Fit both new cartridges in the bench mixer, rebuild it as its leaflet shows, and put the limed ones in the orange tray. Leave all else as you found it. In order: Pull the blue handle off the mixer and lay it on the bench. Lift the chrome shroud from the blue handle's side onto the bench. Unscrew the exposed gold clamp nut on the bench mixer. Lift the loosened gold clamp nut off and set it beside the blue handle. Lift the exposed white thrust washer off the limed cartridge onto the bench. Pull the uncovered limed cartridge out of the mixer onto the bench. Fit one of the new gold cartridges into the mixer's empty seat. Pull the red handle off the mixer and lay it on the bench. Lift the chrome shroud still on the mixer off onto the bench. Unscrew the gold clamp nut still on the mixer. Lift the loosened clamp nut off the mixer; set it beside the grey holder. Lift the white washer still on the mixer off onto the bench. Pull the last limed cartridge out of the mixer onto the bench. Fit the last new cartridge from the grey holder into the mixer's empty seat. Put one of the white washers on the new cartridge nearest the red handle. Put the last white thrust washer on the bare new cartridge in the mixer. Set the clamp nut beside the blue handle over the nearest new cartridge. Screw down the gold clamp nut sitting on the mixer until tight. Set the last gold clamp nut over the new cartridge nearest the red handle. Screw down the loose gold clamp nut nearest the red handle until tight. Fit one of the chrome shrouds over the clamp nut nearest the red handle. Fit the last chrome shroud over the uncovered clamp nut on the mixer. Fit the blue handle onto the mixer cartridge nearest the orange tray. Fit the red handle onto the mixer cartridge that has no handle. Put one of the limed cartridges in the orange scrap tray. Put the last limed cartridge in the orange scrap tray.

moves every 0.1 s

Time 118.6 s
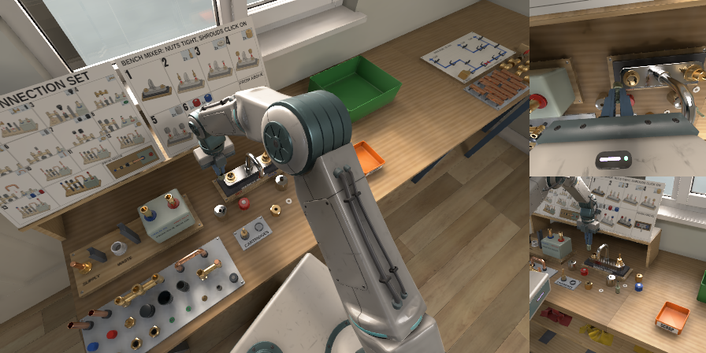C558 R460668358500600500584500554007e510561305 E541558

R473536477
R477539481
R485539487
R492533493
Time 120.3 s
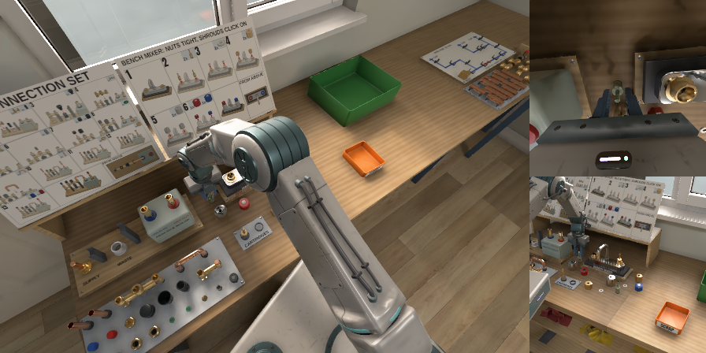C558 R449688349500600499584500555026e500572306 E541558

R511469488
R521473478
R529480470
R533487465
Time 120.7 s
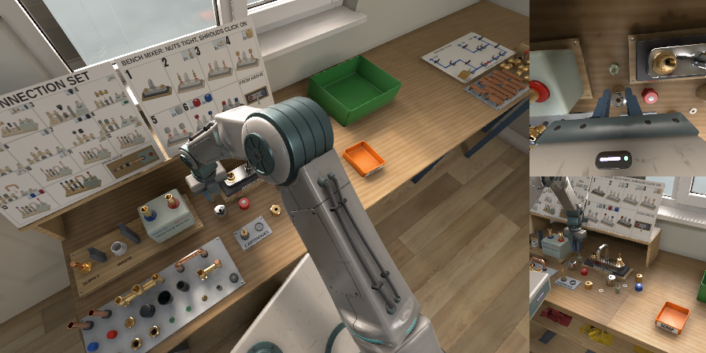C558 R457677342500600500584500555026e506558301 E541558

R535494462
R536497461
R537499461
R535501463
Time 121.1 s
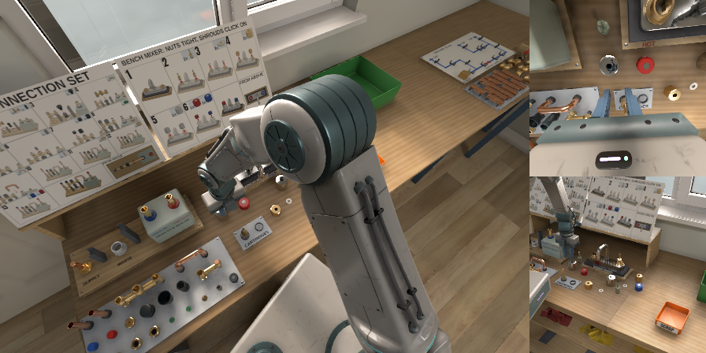C558 R471675326500600500584500555026e512546294 E541558

R529502469
R521502477
R513501486
R507501492
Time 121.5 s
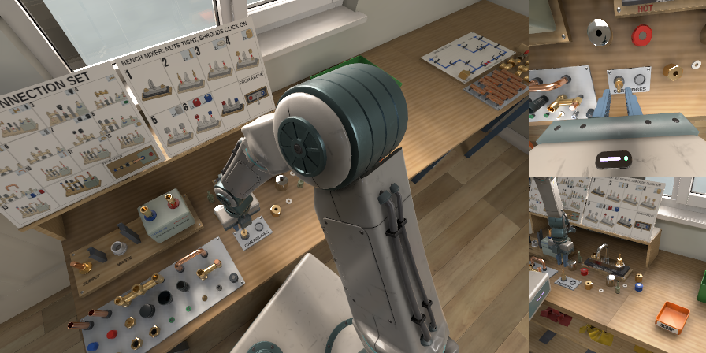C558 R481676316500600500584501555026e515541290 E541558

hold
hold
R500500500
hold
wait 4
